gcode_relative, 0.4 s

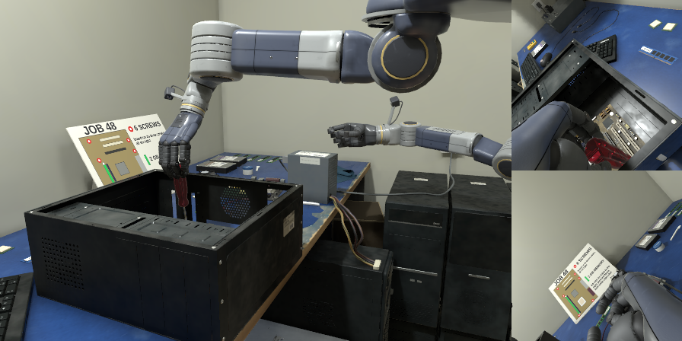R 595 -29 226, -12 99 -5, 99 12 1, 8, tips 18 31 106, 18 63 108, 7 44 74, -10 40 66, -21 39 60. L 525 468 184, 7 -11 -99, 50 -86 13, 23, tips 15 -29 124, 21 -68 125, 4 -66 125, -13 -62 121, -28 -65 109. Base. Camera -417 693 411, 88 -40 -24, -42 -91 -2

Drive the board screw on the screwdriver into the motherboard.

T1 G91 G1 X-0.3 Y-0.2 Z0.2
T2 G91 G1 X-2.7 Y1.6 Z-0.6 A4.5 B-2.9 C-38.9 S7.5
